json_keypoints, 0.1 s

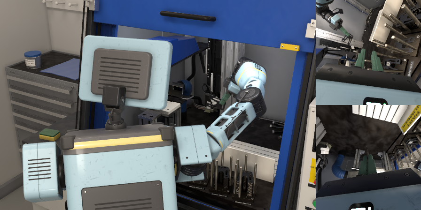R 578 -506 246, 26 42 -87, -94 32 -13, 2. L 335 -268 206, 53 -79 -32, -35 14 -93, 19. Base. Camera -1259 38 1083, 91 -12 -41, -14 -99 -2
{"right": {"points": [547.0, -556.2, 351.1, 588.4, -509.8, 247.9, 567.5, -502.7, 245.1]}, "left": {"points": [271.7, -173.7, 243.8, 328.2, -265.5, 187.4, 341.8, -271.1, 223.8]}, "base": [0.0, 0.0, 0.000]}

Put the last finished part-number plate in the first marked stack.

{"right": {"points": [547.9, -510.7, 358.4, 588.4, -446.4, 265.0, 568.8, -444.2, 260.2]}, "left": {"points": [311.7, -152.1, 285.0, 356.3, -243.9, 218.9, 375.7, -250.3, 252.5]}, "base": [0.1, 0.0, 0.000]}
